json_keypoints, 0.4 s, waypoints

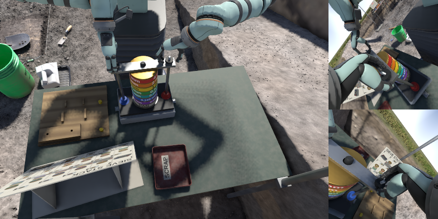R 437 -41 1034, 1 0 -100, 100 3 1, 23, tips 6 24 103, 17 62 106, 3 57 104. L 414 152 1034, 0 0 -100, 5 100 0, 41, tips 13 -13 104, 18 -66 105, 3 -66 105. Base. Camera 900 89 1587, -46 6 -89, 4 100 4
{"right": {"points": [436.6, -40.7, 1154.3, 415.8, -41.2, 1034.2, 458.7, -39.9, 1034.4], "thumb": [6.1, 24.1, 102.8], "index": [16.6, 62.1, 105.6], "middle": [2.5, 57.1, 103.9]}, "left": {"points": [414.1, 152.7, 1153.7, 415.5, 182.6, 1033.5, 412.6, 121.9, 1033.8], "thumb": [13.0, -12.6, 104.2], "index": [17.7, -65.9, 105.2], "middle": [3.3, -66.1, 105.3]}, "base": [0.0, 0.0, 0.000]}

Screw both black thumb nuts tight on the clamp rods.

{"right": {"points": [436.5, -39.9, 1154.1, 405.2, -40.7, 1034.0, 468.4, -38.0, 1034.2], "thumb": [11.9, 13.1, 104.5], "index": [17.7, 67.6, 105.2], "middle": [3.6, 69.6, 104.5]}, "left": {"points": [414.4, 153.0, 1153.6, 415.4, 182.7, 1033.4, 413.0, 121.9, 1033.7], "thumb": [13.1, -12.2, 104.2], "index": [16.6, -65.6, 105.2], "middle": [3.3, -66.6, 105.2]}, "base": [0.3, -0.3, -0.001]}
